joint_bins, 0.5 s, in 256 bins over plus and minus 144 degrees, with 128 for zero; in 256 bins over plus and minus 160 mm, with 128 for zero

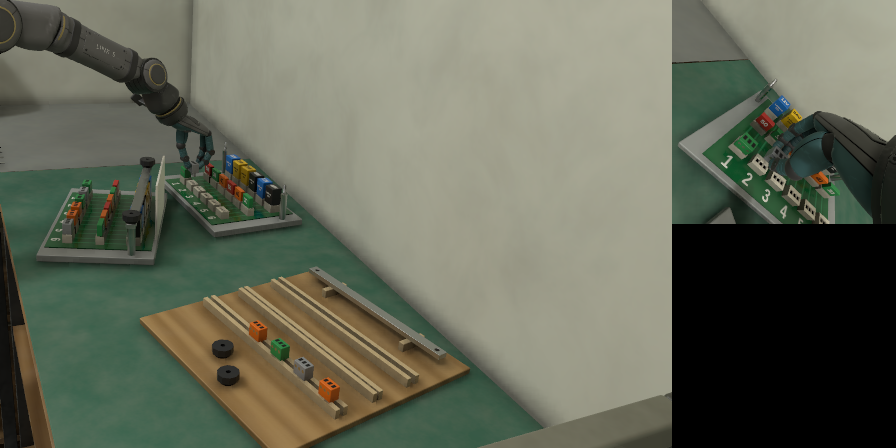R joints -25 48 -4 69 -16 28 29, 637 217 76, 1 0 -100, 100 10 1, 10, tips 12 28 104, 20 51 106, 5 51 105. Torso joints 503. Base. Camera 196 -1181 590, 45 80 -39, 89 -45 11

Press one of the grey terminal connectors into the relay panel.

127 129 127 129 127 125 130 0 128 128 128 128 128 128 128 128 128 128 128 128 128
